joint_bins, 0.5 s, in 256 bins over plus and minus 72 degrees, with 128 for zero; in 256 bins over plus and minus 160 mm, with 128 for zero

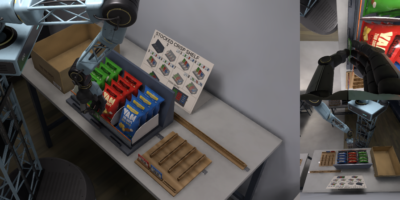R joints 6 75 15 138 14 -39 -63, 367 100 131, 9 10 -99, 66 74 13, 0, tips 0 -11 176, 30 11 178, 0 11 178, -30 10 178. Torso joints 911. Base. Camera 718 -1113 1472, -5 69 -72, 100 7 0

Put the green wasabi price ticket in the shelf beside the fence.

113 151 140 132 131 94 139 0 128 128 128 128 128 128 128 128 128 128 128 128 128 128 128 128
